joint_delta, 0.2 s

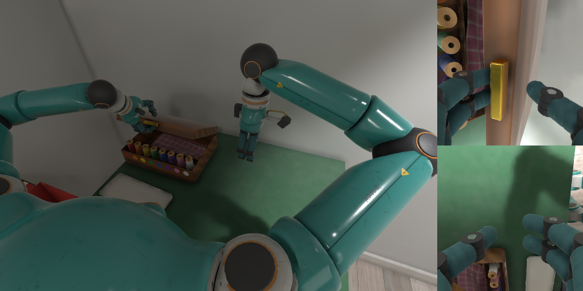R joints 102 69 -50 118 -70 107 84, 394 -180 1073, 0 0 -100, -99 14 0, 24, tips 0 -21 146, 12 20 146, -12 20 147. L joints 85 75 -52 128 -117 80 67, 526 195 1016, 62 -8 -78, 78 -10 62, 31, tips 0 25 145, 12 -23 147, -12 -23 147. Torso joints 441. Base. Camera -30 -217 1479, 71 21 -68, 26 -97 -3

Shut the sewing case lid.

R500499499499499500499499t500500500i500500500m500500500 L488503498510483492508499t500500500i500500501m500501500
